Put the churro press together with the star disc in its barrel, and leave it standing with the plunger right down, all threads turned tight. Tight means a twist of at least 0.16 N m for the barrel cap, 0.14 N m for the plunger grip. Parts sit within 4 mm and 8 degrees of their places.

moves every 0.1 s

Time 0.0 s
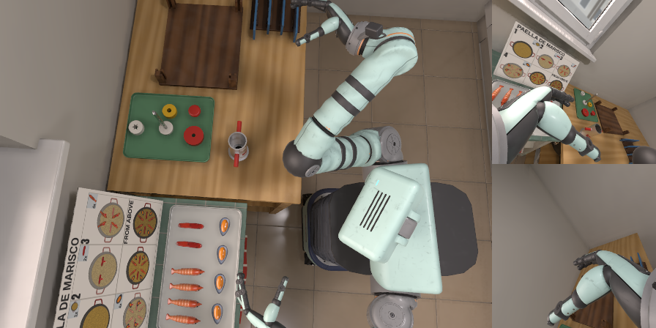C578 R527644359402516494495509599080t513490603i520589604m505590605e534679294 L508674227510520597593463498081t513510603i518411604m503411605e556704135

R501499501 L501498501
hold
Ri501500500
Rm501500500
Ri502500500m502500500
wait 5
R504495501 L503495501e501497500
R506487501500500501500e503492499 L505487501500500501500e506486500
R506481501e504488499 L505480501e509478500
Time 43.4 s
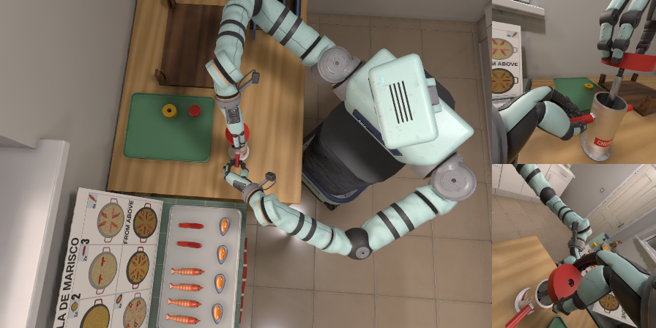C578 R494713320499600500515500401062t513502605i520577606m506577605e503689411 L492740305503562579600504494009t513473604i517452605m504452605e582734244

R502511500500500501500
R501512500
R501511500
R502508500
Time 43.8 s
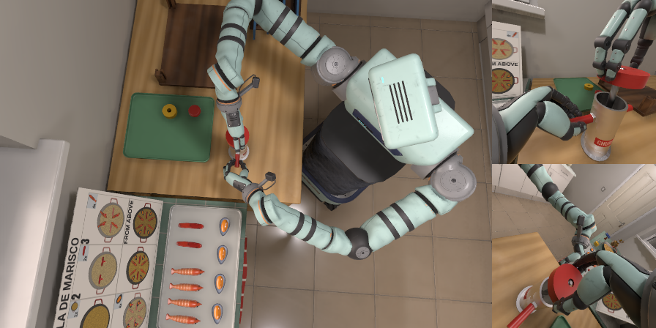C578 R494718320499600500515500401062t513502605i520577606m506577605e504690413 L492740305503562579600504494009t513473604i517452605m504452605e582734244

R502505500
R501503500
hold
hold
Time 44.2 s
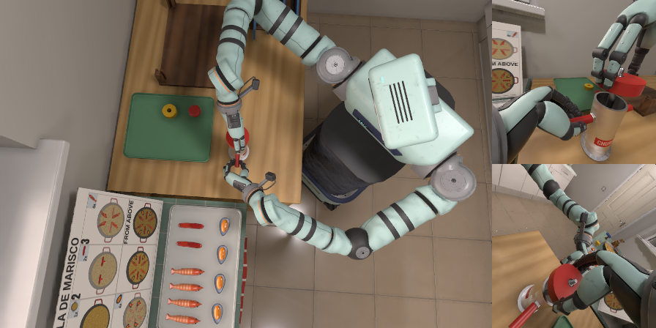C578 R494721320499600500515500401062t513502605i520577606m506577605e504690413 L492740305503562579600504494009t513473604i517452605m504452605e582734244

hold
R502502500
R502506500
R501510500500500501500
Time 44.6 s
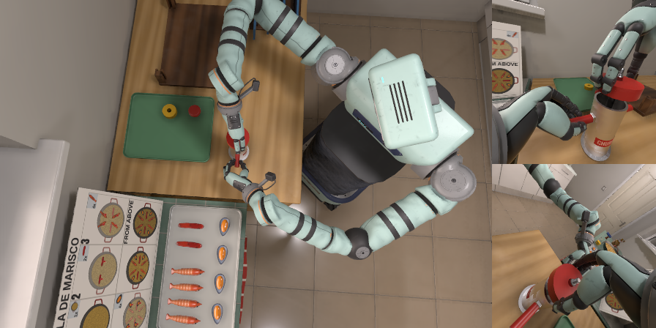C578 R494723320498600500515500401062t513502605i520577606m506577605e504690413 L492740305503562579600504494009t513473604i517452605m504452605e582734244

R501514500
R501513500501500501500
R501510500
R502506500
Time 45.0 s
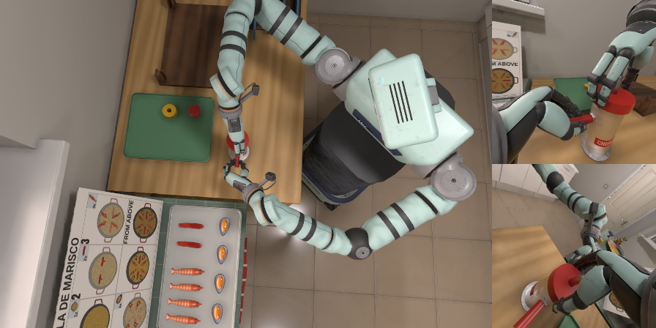C578 R494729320497600501515501401062t513502605i520577606m506577605e504691414 L492740305503562579600504494009t513473604i517452605m504452605e582734244

R502503500
hold
hold
hold
R501499500500523500500
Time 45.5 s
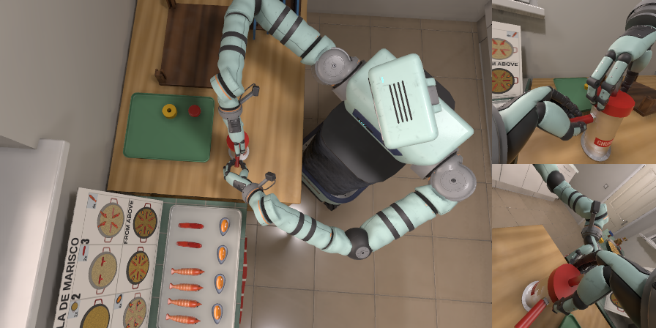C578 R494730320497600501515501401062t512502605i520577606m505577605e504691414 L492740305503562579600504494009t513473604i517452605m504452605e582734244

R501499500500546500500
R502499500500553500500
R501500500500554500500
R501499499500554501500
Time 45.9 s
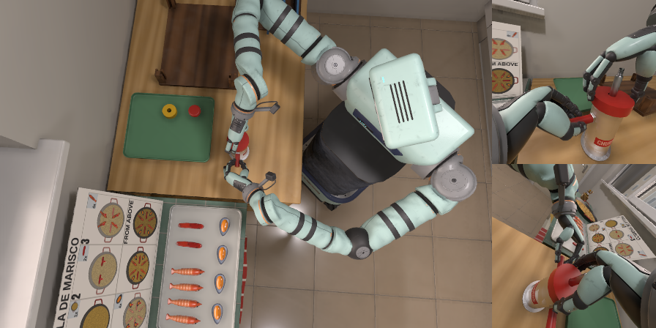C578 R494730320499600502443502418062t512502605i520578606m506578605e504690413 L493740305503561579600504494009t513473604i517452605m504452605e581734244

R501499499501554501500e475503460
R501499499501555500500
R500499499501551501500t500511500i500496501m500494500
R500498500501531502500t500504500i500499500m500498500
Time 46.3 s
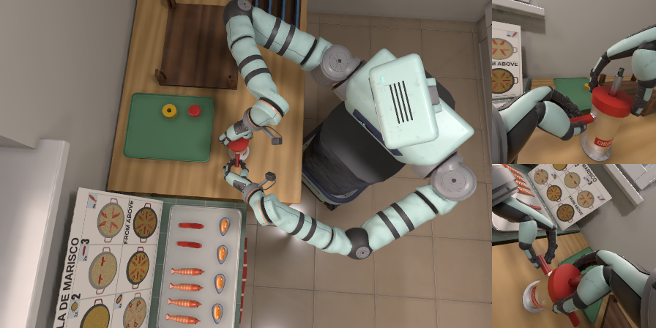C578 R493730320501600502401502485063t512502605i520577606m506577605e495689395 L492740305503561579600504494009t513473604i517452605m504451605e581734244

R501497500501510501500t500500501i500501500m500501500
R502497501t500499500i500502500m500502500
R502494501t500499500i500503500m500503500 Lt499491498i500505499
R501488500499500501500t500499500i500503500m500503500
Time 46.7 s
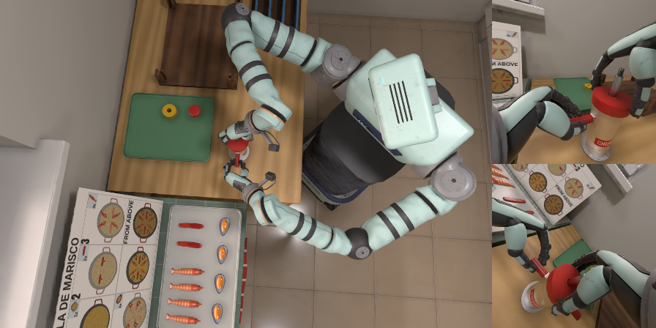C578 R493729320501600502400501493067t512500605i520579606m506579605e495687393 L492740305503562579600504494009t513473604i517452605m504452605e581734244

R501484500498496501500t500496499i500499499m499497500
R502488501498475500500i500492500m499490500
R502495501499453499500i500489500m500488500
R501498501500443500500i500488500m500490500
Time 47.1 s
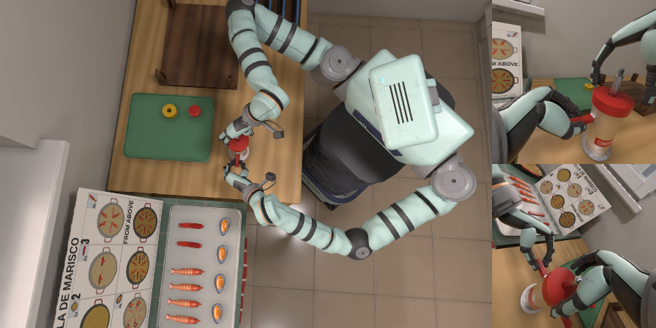C578 R494725320501600500409501458064t512496604i520574606m505572605e499690403 L492740305503561579600504494009t513473604i518452605m504451605e581734244

R501498500500441501500t500506501i499500500m500500499
R501497500499441500500t500503500i499500500m500498500 Lt500491497
R501497500499441500500t500508500i500497500m500498500
R500498500498441500500t500510500i500496500
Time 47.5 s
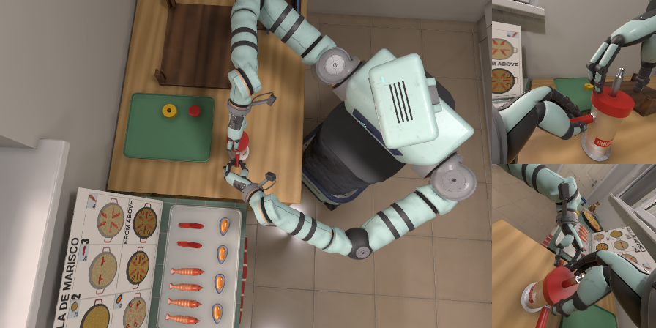C578 R494725320500600502476502403056t512500605i520570606m505568605e506689415 L492740305503562579600504494009t513473604i518452605m504451605e582734244

R500498499498445499500t500511500i500496500
R501499499499466499500t500503500m500497500
R501500499500488500500t501507500i500494499m500495499
R501499500500498500500t500502500i500499500m501500500 Lt500489497i500505498
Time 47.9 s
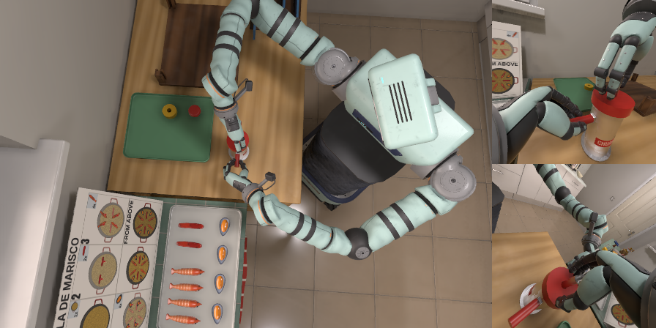C578 R493725320500600500528500404043t512509605i520565606m505565605e503692412 L492740305503561579600504494009t513473604i518452605m504452605e582734244

R502499501t500504500i500499500m500499500 Lt500491498
R502503500i500503500m500503500
R502507500500504500500t500501500 Li500504498
R501505500500525500500
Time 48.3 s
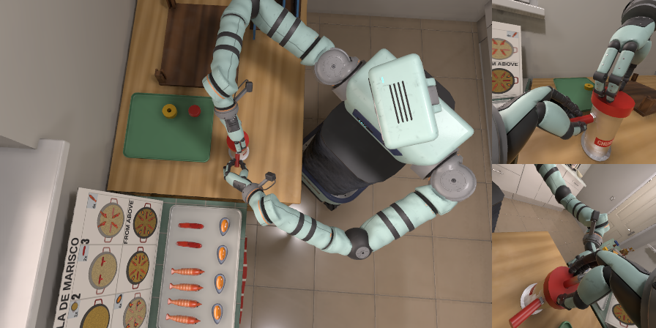C578 R493727320500600500528500404040t513512605i520565605m506565605e503692412 L492740305503561579600504494009t513473604i518452605m504451605e581734244

R501503501501547500500
R502503501500557500500t501500500m500500501
R502503500500558500500 Lt500491497
R501504500500559500500e484503478 Lt500492498
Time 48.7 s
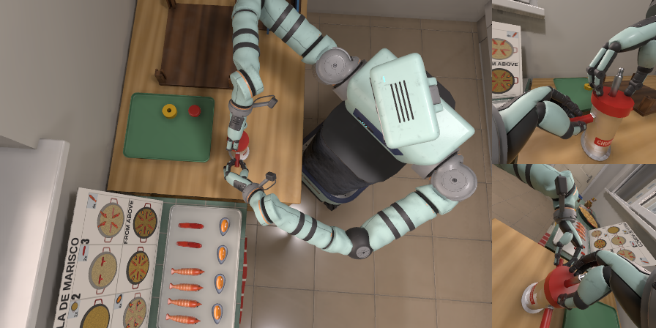C578 R494727320501600501450501413041t512513605i520566605m505567605e505690414 L493740305503562579600504494008t513473604i518452605m504451605e581734244

R500504499500559500500e476503463
R501504499501559500500
R501502499501555501500
R501497499501534501500
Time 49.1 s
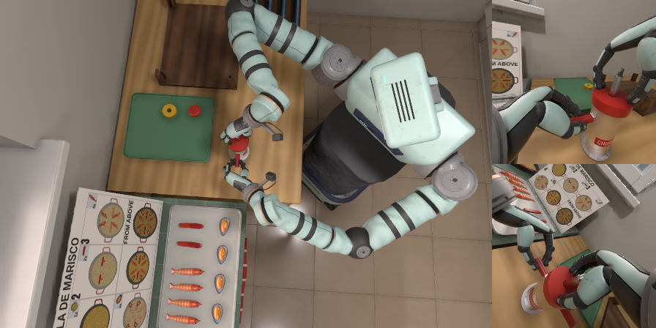C578 R494727320501600499401501484041t513512605i520566605m506565605e496688397 L493740305503561579600504494009t513473604i518452605m504451605e581734244

R501492499501507501500
R502492501500477500500 Lt500489496i499505498
R502496502500454499500 Lt501488496i499506498m500506497
R501497501500443500500 Lt500489496i499505498
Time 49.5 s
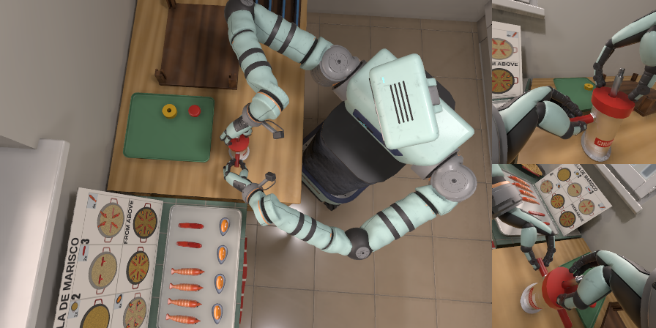C578 R494726320501600500405501469041t513512605i520566605m505566606e498690403 L492740305503561579600504493008t513473604i518452605m504451605e582734244

R501497500499440501500 Lt500492497i500504499m500505497
R501497499499440501500 Lt501490497i500505499
R500497499499441500500 Lt501491498i500504499
R500497500499441500500
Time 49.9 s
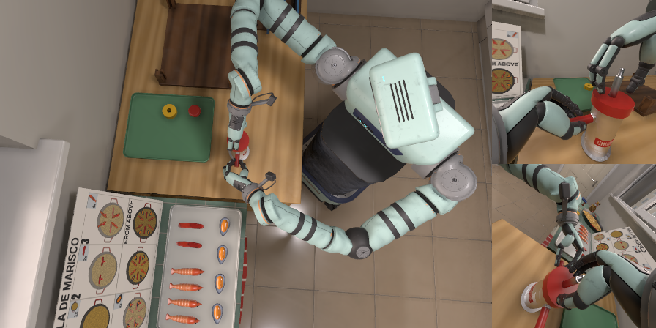C578 R494726320500600502465502406041t513512605i520566605m505566606e506690415 L493740305503562579600504494008t513473604i519452605m503451605e582734244

R500499500498445500500
R501504499498466499500
R501508499499488499500
R502505500 Lt501490497
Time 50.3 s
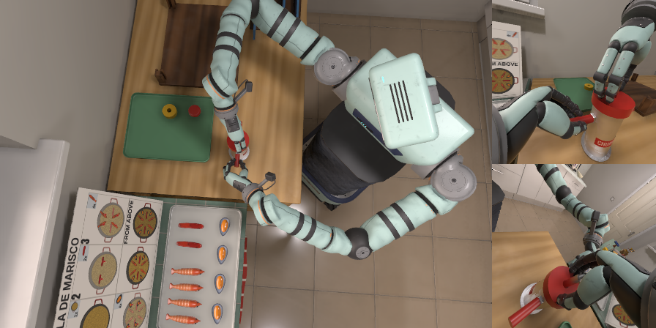C578 R493727320500600500528500404041t513512605i520566605m505566605e503692412 L492740305503561579600504494008t513473604i519453605m503451605e582734244

Lt500491497m500505498
R501503500
hold
R501503501500504500500m500501500
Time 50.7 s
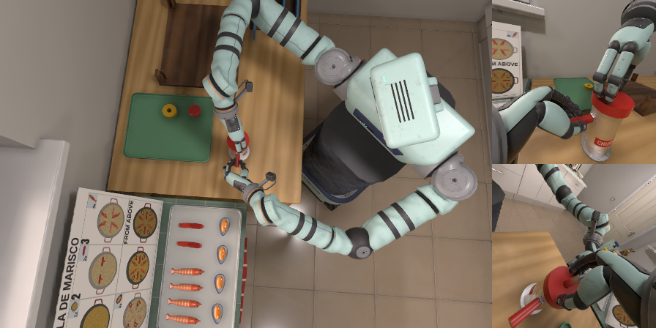C578 R494727320500600500528500404041t512512604i520566605m505566605e503692412 L493740305503561579600504494008t513473604i519452605m503451605e582734244

R501503501501525500500
R501503501501547500500t501501500
R502503501500557500500
R502503500500559500500
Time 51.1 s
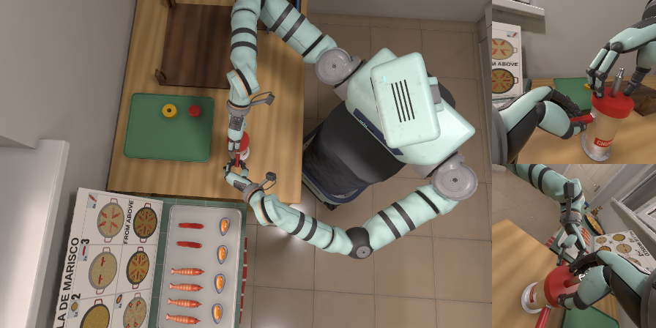C578 R494727321500600501460501408042t512513604i520567605m505567605e506690416 L493740305503562579600504494008t513472604i519452605m503451605e582734244

R501504500500559500500i500499500
R501504500500559500500e475507463
R501503500500559500500i500498501m500499501e474501449
R500502499501555501500
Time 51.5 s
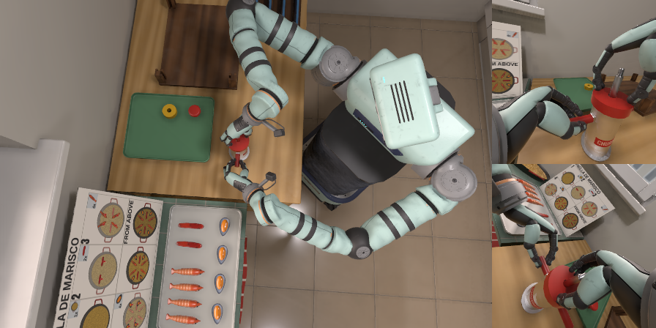C578 R494727321501600499407501464041t514513604i520567605m505567605e498691402 L493740305503561579600504494008t513473604i519452605m503451605e581734244

R500497499501534501500 Lt501491498
R501492499501508501500
R502492500500478500500 Lt501490497i499505498
R502496501500453499500 Lt501488496m500506497
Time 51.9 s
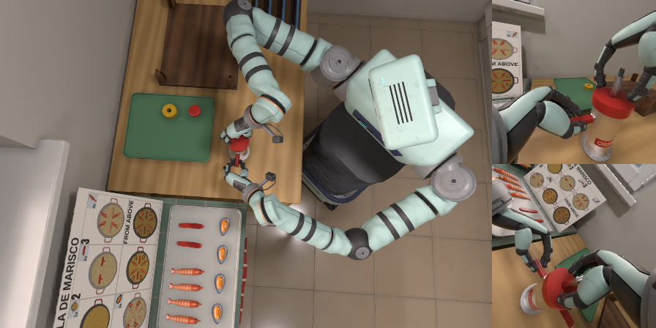C578 R494726320501600500405501469040t513513604i520565606m505566606e496689397 L492740305503561579600504493008t514473604i518453605m503451605e581734244

R501498502500443500500i500501499 Lt501490497m500505498
R501497501499440501500 Lt501491497i499504499
R501497499499440500500
R500497499499441500500
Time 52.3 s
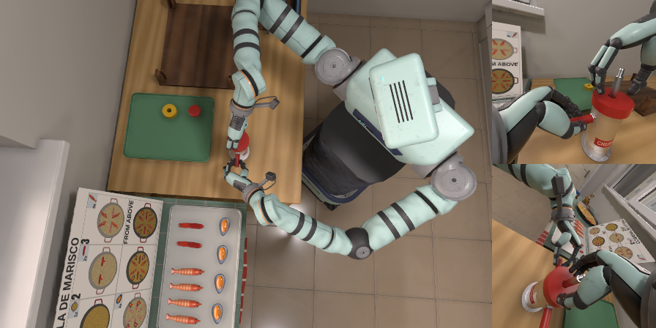C578 R494726321500600502466502406040t513513604i520566605m505566606e505690414 L493740305503562579600504494008t513472604i518452605m503451605e582734244

R500497499498442500500
R500498499498445500500
R501503499498466500500
R501508499499492499500
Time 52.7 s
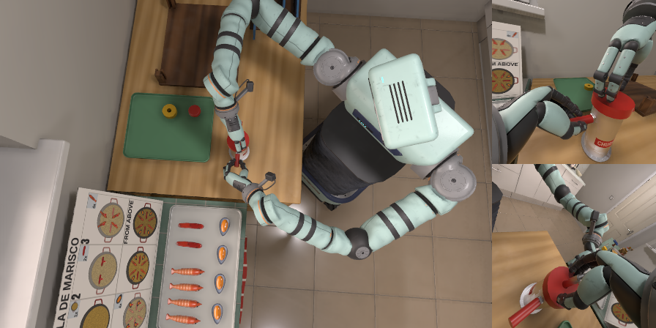C578 R494727320500600500527500404041t513513604i520566605m505566606e503693412 L492740305503561579600504494008t513473604i518452605m503451605e582734244

R501506500501523500500 Lt500489497i500505498m501505497
R501503501501547500500 Lt501488496i500506497m501506497
R502503501500556500500t500499500 Lt500492497i500504498m501505497
R502503501500558500500t500499500 Lt501491497i499506498m501506497
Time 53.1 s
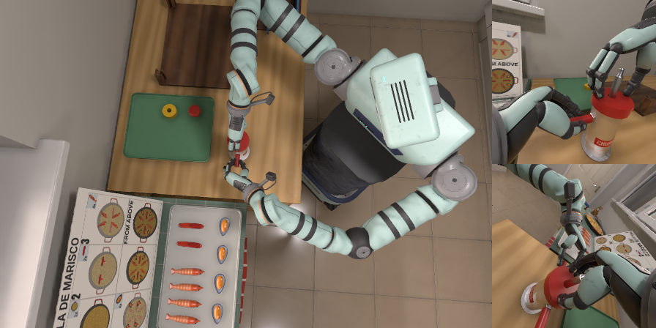C578 R494727320500600500471500404041t512513604i520566605m505567605e506690416 L493740305503562579600504494008t513472604i518452605m503451605e582734244

R501504500500560499500e482507478 Lt501492498i499504499
R500504500500560499500e474508461
R501503500501559500500i500499501e472504448
R501502499501555501500
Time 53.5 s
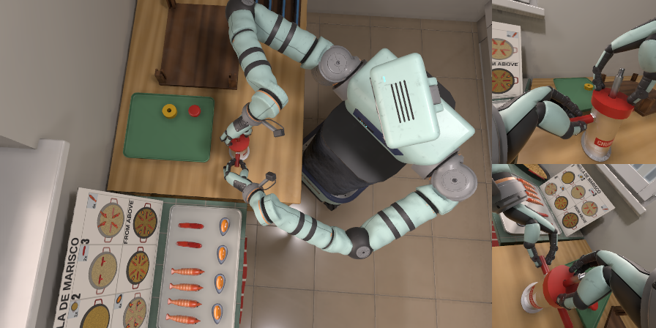C578 R494728321501600500404501474041t513512604i520566605m505566605e497691402 L493740305503561579600504494009t513473604i518452605m504451605e581734244

R501497498500534501500
R501492499501508501500
R501492501501478500500 Lt500490497i499505498
R502495501500453499500 Lt500488496i499506498
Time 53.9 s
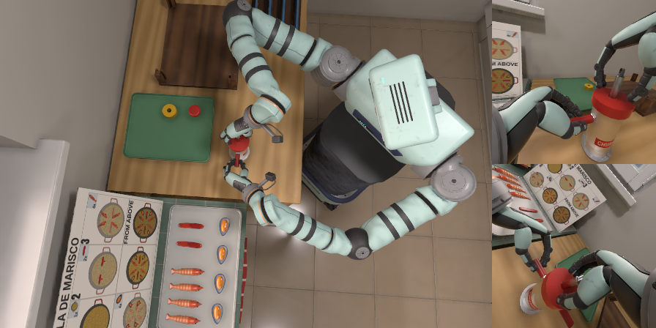C578 R494726320500600500402501478041t513512604i520566606m505566606e496690397 L492740305503561579600504493009t514473604i518452605m504451605e581734244

R502498501500443500500 Lt500487495i499507497m500506497
R501497500499441501500 Lt501486495m500507497
R501497499499440500500
R500497499499440500500 Lt501492498i500504499m500505498
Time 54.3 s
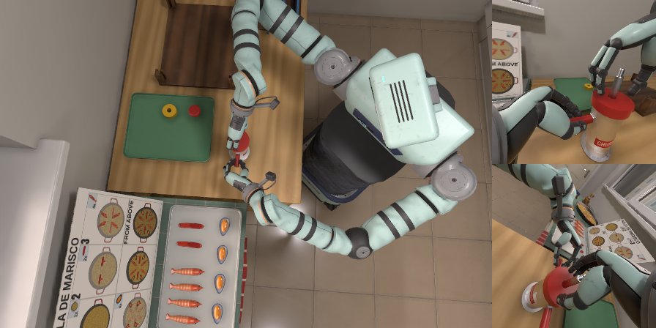C578 R494726321500600502466502406041t513512604i520566606m505566606e505690414 L493740305503562579600504494008t513472604i517453605m503451605e582734244

R499497499498441500500
R500498499498446499500
R501504499499466499500
R501509500499492500500 Lt500489496i500505498
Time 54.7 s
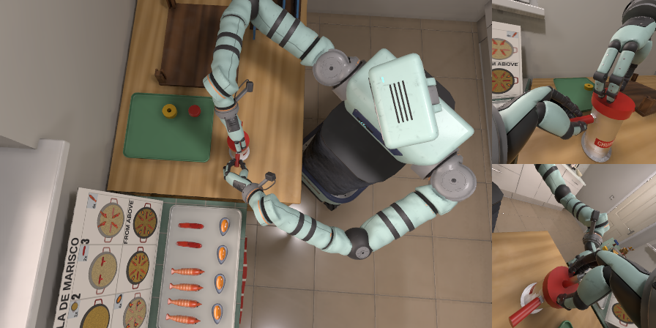C578 R494727320500600500527500404041t513512604i520566606m505566606e502694412 L492740305503561579600504494008t513473604i518453605m503451605e582734244

R501506500500523500500 Lt500487496i500506498m501506497
R502503501501547500500i500501499 Lt500486495i499507497
R502504501501557500500 Lt500492497i499504498m500506497
R501504500501559500500 Lt500491497i499505498
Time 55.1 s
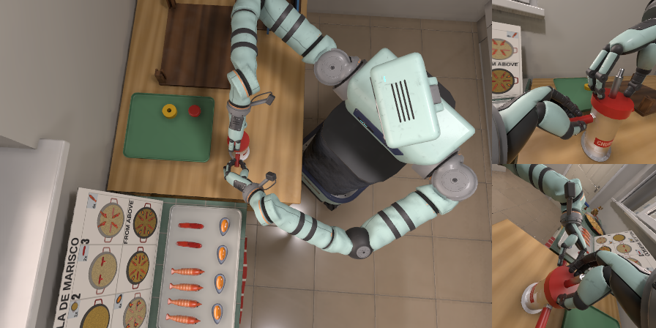C578 R494728320500600500470500405042t513512604i520566605m505567605e506690416 L493740305503562579600504494008t513472604i518452605m503451605e582734244

R500504500500559500500m500499500e482507477 Lt501489497i500506498m500507497
R500504500500559500500 Lt501487496i500508497m501507496
R500503500500559500500
R500502499500555500500t499501500 Lt500492498i499504499m501506498
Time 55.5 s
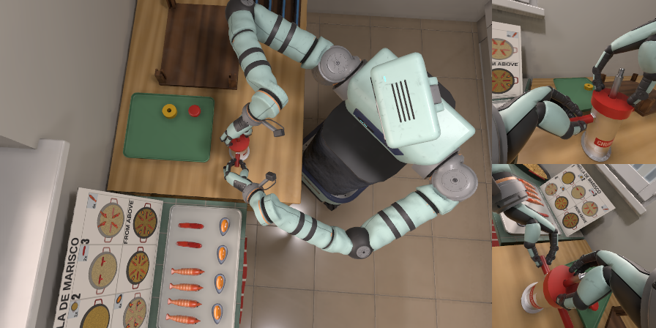C578 R494728321501600499404501474042t513511604i520566605m506566604e497692402 L493740305503561579600504494008t513472604i518453605m503451605e581734244

R501497498501534501500i499500501m500499501
R501492499501508501500
R501492500500478500500m500500501 Lt500489496i500505498m500506497
R502495501500454500500 Lt500487496i500506498
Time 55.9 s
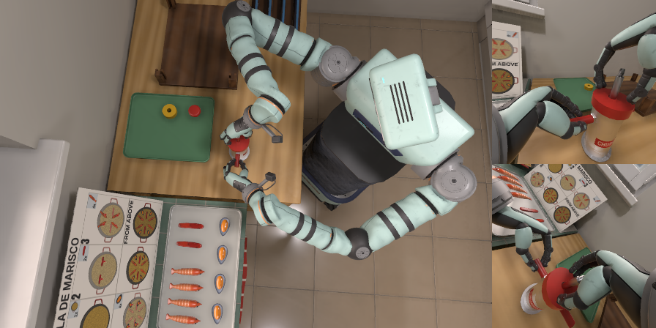C578 R494726320502600500405502469041t513513604i519566606m506566605e496691397 L492740305503561579600504493008t513473604i518453605m503451605e581734244

R502497502500443501500i501500500m500501500 Lt500486495i500507497m500507496
R501497500499440501500
R501497499499440500500 Li499506498
R500497499499441500500 Lt500489497i499504499m501506497
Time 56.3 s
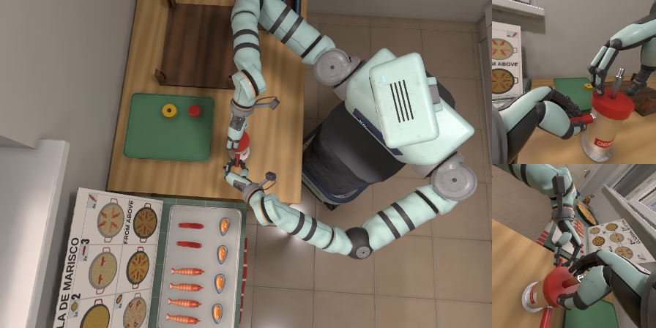C578 R494726321500600502466502406041t513513604i520566606m506566605e505691414 L493740305503562579600504494007t513472604i518453605m503451605e582734244

R499497499498442500500 Lt500492497i499502499m501505497
R500499499498445500500
R501504499499466499500 Li499504498
R501508500499488499500 Lt500489497m500506497
